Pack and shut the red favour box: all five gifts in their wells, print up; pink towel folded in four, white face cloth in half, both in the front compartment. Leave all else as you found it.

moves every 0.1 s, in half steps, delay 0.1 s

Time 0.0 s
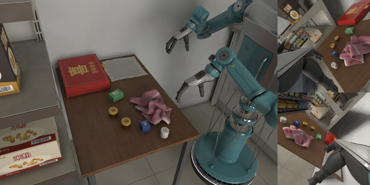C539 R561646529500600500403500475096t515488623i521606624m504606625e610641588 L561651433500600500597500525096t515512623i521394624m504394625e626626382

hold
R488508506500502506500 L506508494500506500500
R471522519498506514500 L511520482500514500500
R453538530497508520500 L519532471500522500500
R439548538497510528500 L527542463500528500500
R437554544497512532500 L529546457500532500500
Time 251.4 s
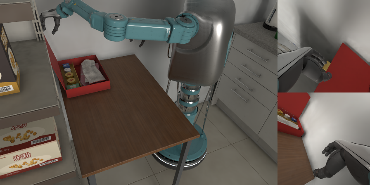C539 R501673602469594514415466541060t515510624i521584625m504585625e593666621 L386618519467594504594533488033t515477624i521429625m504429625e478588464

hold
hold
hold
hold
L475512491
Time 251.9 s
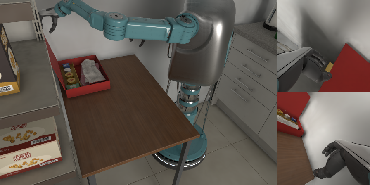C539 R501673602469594514415466541060t515510624i521584625m504585625e593666621 L385617519466594504593534489033t515477624i521429625m504429625e478588465

L455526481
L464544484
L487550495
L517540506501498504500
L542524516501498507500
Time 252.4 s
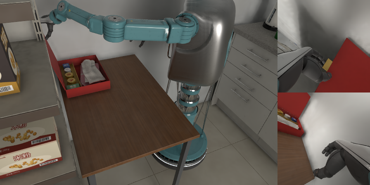C539 R501673602469594514415466541060t515510624i521584625m504585625e593666621 L379626516466594504593534489033t515477624i521429625m504429625e477592469

L561510525502500511500e510498455
L574502533502500514500
L588502539502500514500
L596510545501500516500
L599522548501500516500
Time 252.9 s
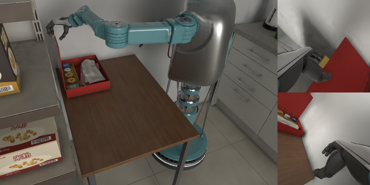C539 R501673602469594514415466541060t515510624i521584625m504585625e594666621 L397628524455589505588546490033t515477624i521429625m504429625e480594458

L599532551501500516500
L593542550502500511500e494522517
L589550549502500509500e492524524
L583560546e490530534
L580570543e490534539
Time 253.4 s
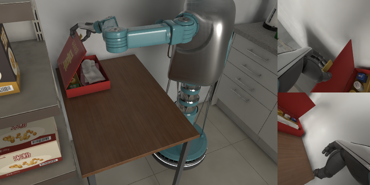C539 R501673602469594514415466541060t515510624i521584625m504585625e593666621 L421638537444583507582556491033t515477624i521429625m504429625e479600459

L572578537
L567582531
L560590526
L553594522e504554543
L542596519e507550540
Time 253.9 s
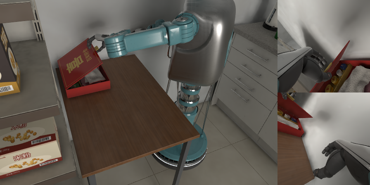C539 R501673602469594514415466541060t515510624i521584625m504585625e593666621 L439659546444583507582556492033t515477624i521429625m504429625e478612469

L535592517e510550534
L526582511e512548527
L517572506e512540522
L510562505
L508554503
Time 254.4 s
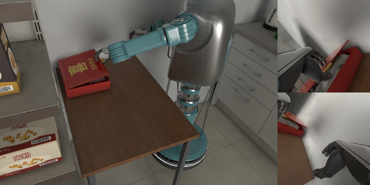C539 R501673602469594514415466541060t515510624i521584625m504585625e593666621 L446681549445583507582556492033t515477624i521429625m504429625e480624478

L511542503
L515532505
L528520512
L536510516
L525502512e502504517
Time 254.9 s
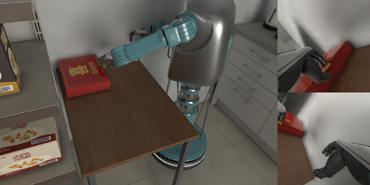C539 R501673602469594514415466541060t515510624i521584625m504585625e593666621 L451690551445583507583556491033t515477624i521429625m504429625e483631482

L510502505
hold
hold
L503474500t500503500i500497500m500497500
L504446502t500509500i500491500m500491500
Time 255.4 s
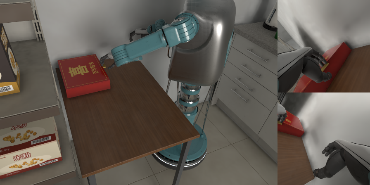C539 R501673602469594514415466541060t515510624i521584625m504585625e594666621 L454690552445583506583556491033t515477624i521429625m504428625e484632484

L504420502t500511500i500489500m500489500e482462489
L507410502m500493500e482456492
L508414503m500497500e483458494
L506430503499500501500
L503462503
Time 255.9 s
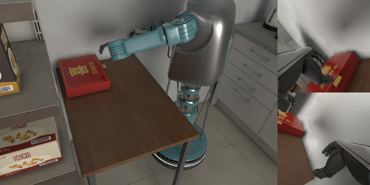C539 R501673602469594514415466541060t515510624i521584625m504585625e594666621 L456669553445583507583556491055t515488624i521418625m504418625e480623481

L500486500
hold
hold
hold
hold
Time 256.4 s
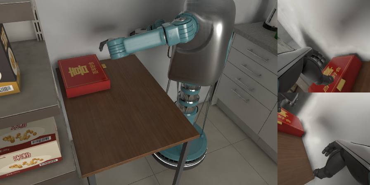C539 R501673602469594514415466541060t515510624i521584625m504585625e593666621 L456666553444583506582556491055t515488624i521418625m504418625e479621481

hold
hold
hold
hold
hold
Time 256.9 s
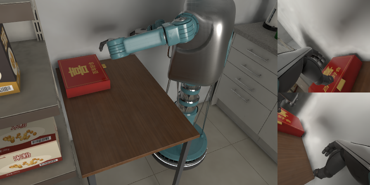C539 R501673602469594514415466541060t515510624i521584625m504585625e593666621 L456666553444583506582556491055t515488624i521418625m504418625e479621481

done
